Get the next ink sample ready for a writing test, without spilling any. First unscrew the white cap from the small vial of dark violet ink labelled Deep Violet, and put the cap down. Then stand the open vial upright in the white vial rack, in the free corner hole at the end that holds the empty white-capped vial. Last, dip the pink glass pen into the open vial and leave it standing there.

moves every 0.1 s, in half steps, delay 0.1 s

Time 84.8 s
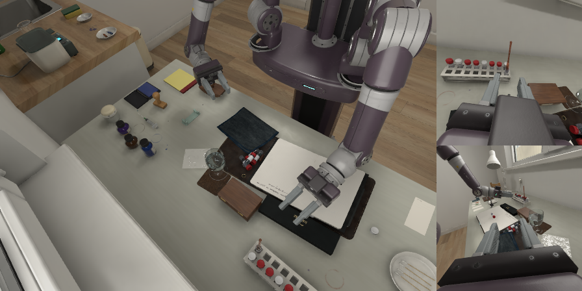C555 R482649402541517411409499458046e490580465 L520663302423532445441497581040e576583362

hold
hold
hold
hold
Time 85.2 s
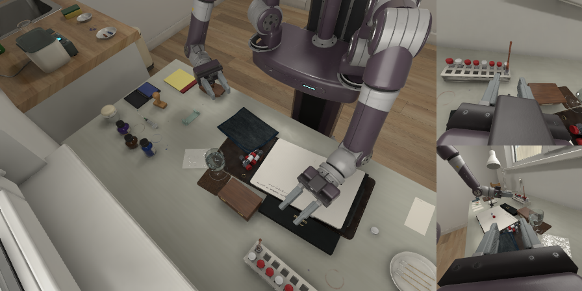C555 R482649402541517411409499458046e490580465 L520663302423532445441497581040e576583362

hold
hold
hold
hold
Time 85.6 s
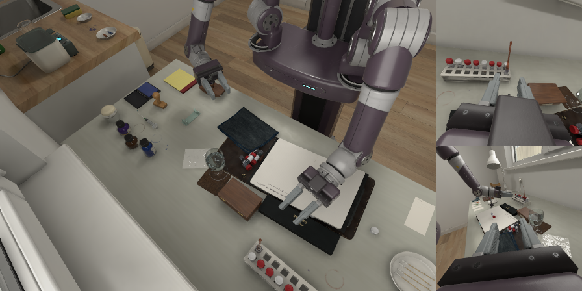C555 R482649402541517411409499458046e490580465 L520663302423532445441497581040e576583362

done
